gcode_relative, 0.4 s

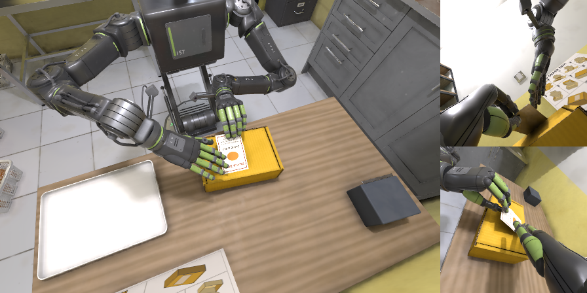R 549 -144 929, -1 -2 -100, 48 88 -2, 30, tips 56 104 75, 27 143 97, 4 153 102, -18 145 98, -40 124 85. L 523 -11 946, 93 -12 -35, -33 14 -93, 0, tips 15 -41 123, 21 -53 125, 4 -52 124, -13 -49 121, -28 -51 109. Base. Camera 791 -144 1447, -43 17 -89, 35 94 1

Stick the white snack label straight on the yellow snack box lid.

T1 G91 G1 X-0.6 Y29.2 Z-24.3 A0.0 B0.0 C0.0 S29.6
T2 G91 G1 X-4.4 Y1.5 Z-12.5
